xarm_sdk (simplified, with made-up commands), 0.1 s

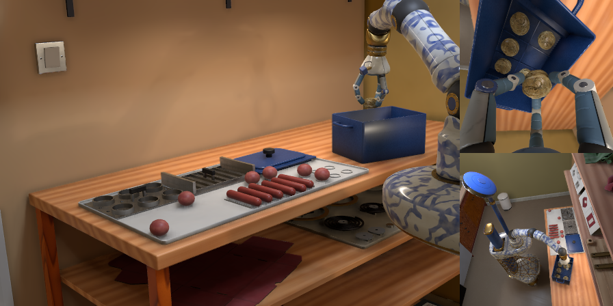R 581 -375 173, 12 -5 -99, 94 -32 13, 47, tips 0 -30 146, 28 16 147, -28 16 147. Base. Camera -556 1259 505, 73 -64 -25, -67 -74 -4
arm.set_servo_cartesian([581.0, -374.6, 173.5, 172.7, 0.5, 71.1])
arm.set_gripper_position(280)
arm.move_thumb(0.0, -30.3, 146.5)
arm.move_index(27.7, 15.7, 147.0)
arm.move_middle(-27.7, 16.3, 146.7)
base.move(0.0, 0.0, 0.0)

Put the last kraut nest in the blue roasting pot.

arm.set_servo_cartesian([581.3, -380.9, 173.5, 172.4, 0.7, 71.1])
arm.set_gripper_position(192)
arm.move_thumb(0.0, -27.2, 145.6)
arm.move_index(24.0, 13.6, 146.1)
arm.move_middle(-24.5, 14.3, 145.8)
base.move(0.0, 0.1, 0.0)
